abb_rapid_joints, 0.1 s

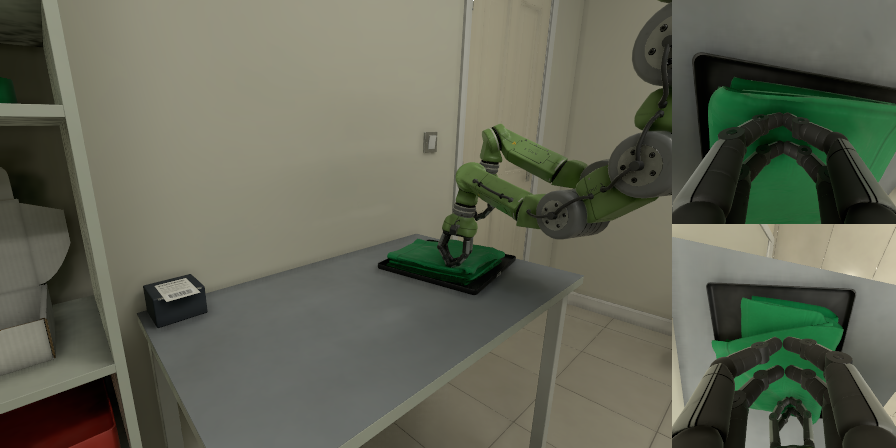R joints 2 -8 62 62 130 135 -59, 547 -212 961, 17 0 -99, -98 -12 -17, 0, tips 18 -9 145, 18 7 145, -18 8 145, -18 -8 145. L joints -28 6 34 63 136 116 -1, 530 -15 858, 17 1 -99, 97 18 17, 0, tips 18 3 146, 18 -6 146, -18 -5 146, -18 5 145. Torso joints 759. Base. Camera 69 939 1232, 68 -69 -24, -71 -70 -2
T_ROB_R: MoveAbsJ [1.9,-8.1,62.2,61.8,130.0,134.8,-59.1], vmax, fine, tool0;
T_ROB_R: g_MoveTo 0.1;
T_ROB_R: Set_thumb [18.4,-9.4,144.7];
T_ROB_R: Set_index [18.4,6.7,145.2];
T_ROB_R: Set_middle [-18.4,8.3,144.5];
T_ROB_R: Set_ring [-18.4,-7.8,144.8];
T_ROB_L: MoveAbsJ [-27.8,6.0,33.9,63.3,136.2,116.2,-1.3], vmax, fine, tool0;
T_ROB_L: g_MoveTo 0.0;
T_ROB_L: Set_thumb [18.3,3.2,145.6];
T_ROB_L: Set_index [18.4,-6.1,146.0];
T_ROB_L: Set_middle [-18.4,-4.6,145.6];
T_ROB_L: Set_ring [-18.4,4.8,145.2];
Set_torso [758.8];
Set_base [0.0,0.0,0.0];

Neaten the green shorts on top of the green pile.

T_ROB_R: MoveAbsJ [2.0,-8.6,62.6,62.1,129.8,135.2,-59.4], vmax, fine, tool0;
T_ROB_R: g_MoveTo 49.5;
T_ROB_R: Set_thumb [18.4,-39.2,147.8];
T_ROB_R: Set_index [18.4,39.5,148.8];
T_ROB_R: Set_middle [-18.4,39.0,148.2];
T_ROB_R: Set_ring [-18.4,-39.5,148.4];
T_ROB_L: MoveAbsJ [-27.7,5.6,34.7,63.5,135.6,117.2,-2.0], vmax, fine, tool0;
T_ROB_L: g_MoveTo 9.0;
T_ROB_L: Set_thumb [18.3,24.7,147.1];
T_ROB_L: Set_index [18.4,-23.2,146.0];
T_ROB_L: Set_middle [-18.4,-24.1,145.6];
T_ROB_L: Set_ring [-18.4,22.8,146.2];
Set_base [0.0,-0.1,0.0];
